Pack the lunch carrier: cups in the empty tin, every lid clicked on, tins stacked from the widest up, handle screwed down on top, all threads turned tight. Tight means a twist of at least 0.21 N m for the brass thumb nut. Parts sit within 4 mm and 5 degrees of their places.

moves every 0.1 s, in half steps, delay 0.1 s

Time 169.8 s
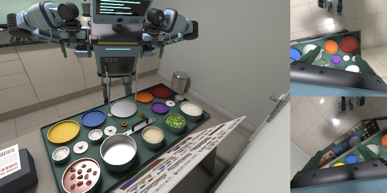C536 R413582444501600500597499523110e341553456 L514581460500600500597500524110e576547502

hold
R500494500e505510489 L500494500e500506494
R499480502e511522472 L499480502e500510483
R500464500498500499500e519520464 L499464502498500499500e499504476
R500452500e521506470 L498450499e496492479
R499442502e520484482 L500442500e490484481
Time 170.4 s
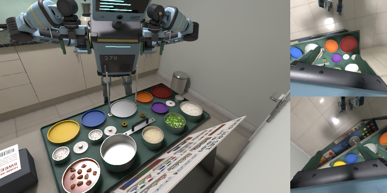C536 R413576444501600499597499523110e343556451 L514574461500600499597500524110e576548499

R499452502e510470496 L499452502e492482488
R502462501e503464503 L499462502e494480493
R500466500498500499500e500464506 L500466500e495480496
R500466500e500464506 L500466500e494478498
R500466500500500500500e500464506 L500466500e494478498
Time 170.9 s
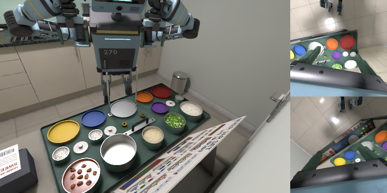C536 R413564444501600499597499523110e345549450 L514562461500600499597500524110e574543496

R501468498e501462509 L500468500e496478498
R501478498502500501500e496462509 L501480498e498474506
R502496496 L502498496502500501500
R501504498502500501500
L501504498
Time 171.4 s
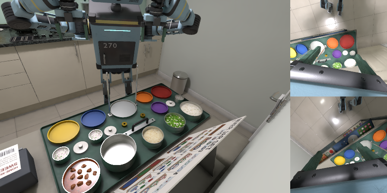C536 R413560444501600500597499523110e345540452 L514558460500600500597500524110e573537496

hold
hold
hold
B502497503
B505493508
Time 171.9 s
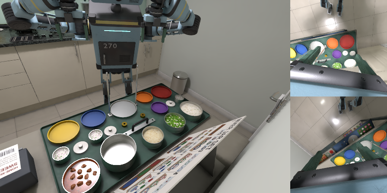C536 R413559444501600500597499523110e345540452 L514557460500600500597500524110e573538496

B509488513
B512483518
B516478524
B519474528
B521470532
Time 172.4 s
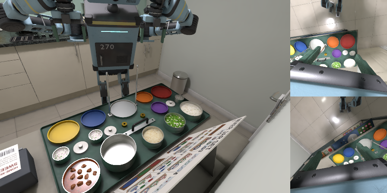C536 R413559434500600500595500530110e345540439 L513557457500600500595500530110e570538496

B523468535
B525466537
B526465539
B527464540
B527464540
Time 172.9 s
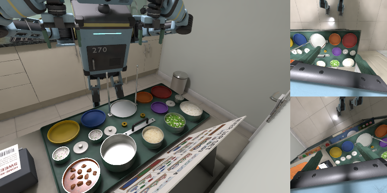C536 R415559412500600500591499542110e347540410 L511557449500600500590500543110e562538496

B526464538
B525466537
R500500500 B523469534
B521472531
B518475528
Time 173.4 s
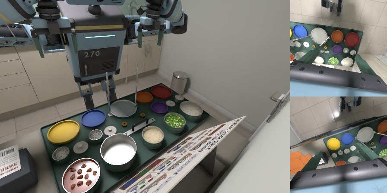C536 R420559390500600500584499555110e353540378 L510557440500600500583500555110e554538494

B515478524
B512483518
B508488512
B505493507
hold
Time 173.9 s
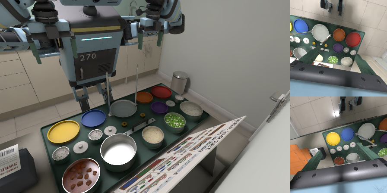C536 R424559379500600501580499560110e358540361 L510557435500600500579500561110e550538492

hold
hold
hold
hold
R510532496499498499500e493500501 L517528495496502496460e508502523
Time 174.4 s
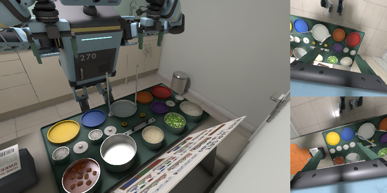C536 R424559380500600500580499561110e359540360 L510557436500600500579500561110e550538492

R527558493497494497460e491498503 L537558492490504493460e513502545
R560552484494486494460e516484502 L551578492486506491460e517508561
R590528475489478491460e550482497 L555586491483506488460e516524554
R605510468486474488460e569490494 L557590490483506488460e518542547
R609504466487474487460e576498496 L557590487483506488464e515548541
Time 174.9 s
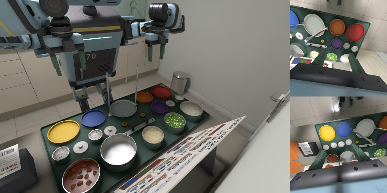C536 R438569375505600495572500570073e362538360 L521575433508599489582500558058e553541503

R611500468489474486464e576500498 L555590488483506488500e513554543
R609502469489474486500e574502501 L553588488483506488500e511558540
R597526473492478489500 L554590490483506488500
R578554477493484490500 L555588488482508490500
R545580487496490493500 L555588488482508490500
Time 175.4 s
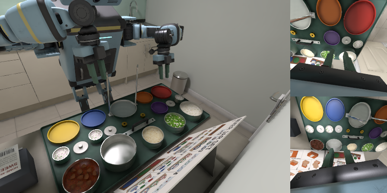C536 R466573367518598488555500584030e382539359 L536600429517595473585500553030e556555514

R518598496 L553588488483506488500
R503608500 L551588490485504490500
R500608500 L548586490483504491500
R500608500 L537576492487504493500e497526520
R501608501 L523558495493504496500e498516510
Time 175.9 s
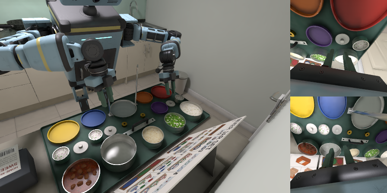C536 R470600366520597487552500585030e384552357 L550623426523588459587500549030e556567524

R500608500 L511530497496502499500
R500604500
R499586501
R500566503
R500536500
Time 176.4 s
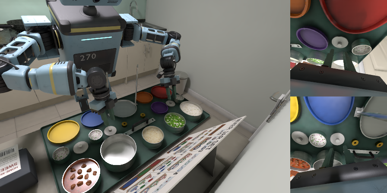C536 R470627366520597487553500585030e384566357 L552629426524587456588500547030e556570525

hold
hold
hold
R500520497501500499500
R500540494
R499546496
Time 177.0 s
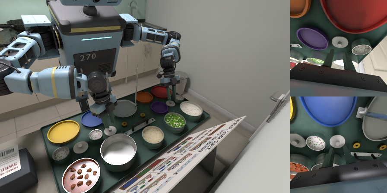C536 R470631366521597487553500585030e384569357 L552629426524587456588500547030e556569525

R500534500
R500520503 L500500500
R501508501
R501502499
hold
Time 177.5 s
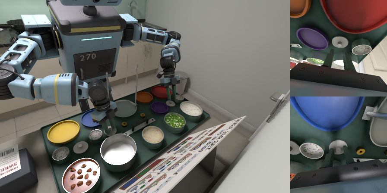C536 R470639365521597488553500585030e384573357 L552629426524587456588500547030e556570525

hold
R500500500500500500470
hold
hold
hold
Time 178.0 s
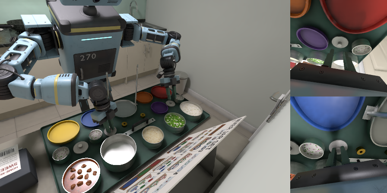C536 R470639365521597488553500585014e384573357 L552629426524587456588500547030e556570525

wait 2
R500466500
R500432500
R499406499
R499400501
R500392500
